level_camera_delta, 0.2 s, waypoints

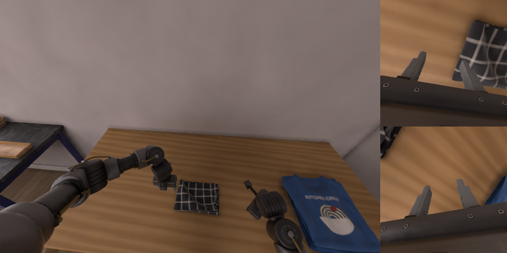R 295 717 274, 11 93 36, 70 -33 63, 50. L -122 774 377, 1 100 8, 99 0 -12, 67. Base. Head 7 41. Camera 1648, 0 66 75, 100 0 0

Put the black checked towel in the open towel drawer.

R501500500500499500500 L532518497501500500497 B500500500
